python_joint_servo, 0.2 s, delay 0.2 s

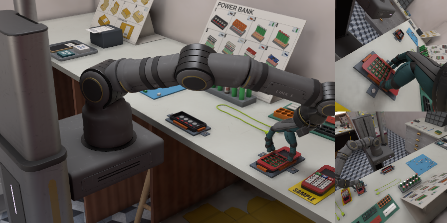R joints 69 66 38 52 -8 96 -132, 380 -325 34, 0 0 -100, 0 100 0, 50, tips 12 8 104, 18 71 105, 3 70 105. Torso joints 507. Base. Camera -480 -923 640, 56 70 -44, 78 -63 0
arm.servo_j([1.208, 1.149, 0.666, 0.899, -0.142, 1.684, -2.297])
arm.gripper.move(0.050)
arm.move_thumb(0.012, 0.008, 0.104)
arm.move_index(0.018, 0.071, 0.105)
arm.move_middle(0.003, 0.070, 0.105)
torso.move(0.507)
base.move(0.000, 0.000, 0.000)

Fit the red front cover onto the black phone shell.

arm.servo_j([1.208, 1.153, 0.664, 0.904, -0.143, 1.674, -2.298])
arm.move_thumb(0.012, 0.007, 0.104)
